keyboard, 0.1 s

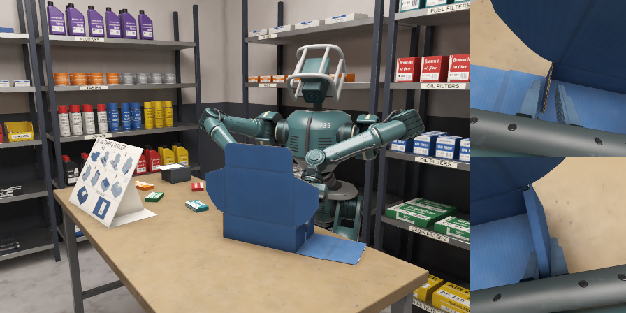R -9 474 1194, -20 92 -33, -87 -1 50, 10. L 195 417 1059, -31 76 -57, -87 2 49, 24. Base. Camera 1303, 0 20 98, 100 1 0

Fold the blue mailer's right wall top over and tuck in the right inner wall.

R> r1 x2 L> r4
